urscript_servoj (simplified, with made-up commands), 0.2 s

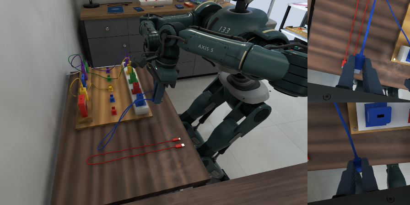R joints 90 1 -84 86 93 -97 -102, 395 78 131, -5 -1 -100, 12 -99 0, 11. L joints 124 56 -109 112 101 -86 -126, 447 250 219, 21 1 -98, 1 -100 -1, 15. Torso joints 291. Base. Camera 592 755 614, -20 -76 -62, -97 26 0
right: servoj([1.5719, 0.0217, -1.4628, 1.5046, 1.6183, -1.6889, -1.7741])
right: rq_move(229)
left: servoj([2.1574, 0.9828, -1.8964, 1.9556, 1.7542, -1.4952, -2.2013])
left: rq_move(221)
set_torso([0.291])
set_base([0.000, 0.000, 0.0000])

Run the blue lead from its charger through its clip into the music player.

right: servoj([1.6368, 0.1338, -1.4227, 1.5946, 1.6026, -1.7246, -1.7800])
right: rq_move(255)
left: servoj([2.1700, 0.8820, -1.8468, 1.8713, 1.7675, -1.5009, -2.1790])
left: rq_move(255)
set_base([0.000, 0.000, 0.0002])
